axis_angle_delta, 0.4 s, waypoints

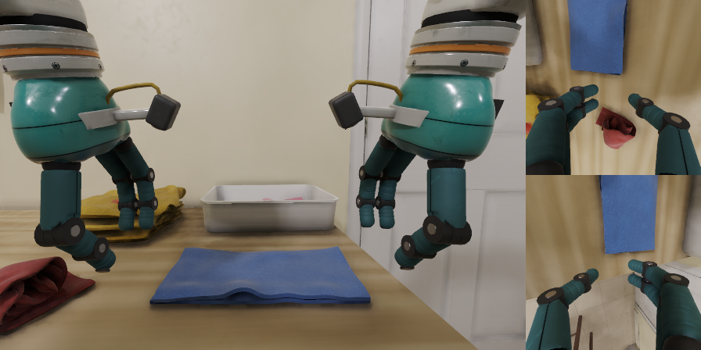R 408 -131 868, 30 6 -95, 95 -2 30, 41, tips 0 -30 145, 12 29 146, -12 29 147. L 408 146 866, 30 -6 -95, -96 -3 -29, 42, tips 0 30 145, 12 -29 147, -12 -29 147. Base. Head 0 6. Camera 185 0 949, 99 0 -10, 0 -100 0

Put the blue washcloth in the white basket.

right position: 0.4 0.5 0.2; rotation: 0.19 0.29 -0.94 4.0; gripper: 4.3; thumb: 0.0 -0.2 0.0; index: 0.0 0.2 0.0; middle: 0.0 0.2 0.0
left position: 0.0 0.5 0.4; rotation: 0.52 0.46 -0.72 1.1; gripper: 4.7; thumb: 0.0 0.3 0.0; index: 0.0 -0.3 0.0; middle: 0.0 -0.3 0.0
base: 0.0 0.0 0.0
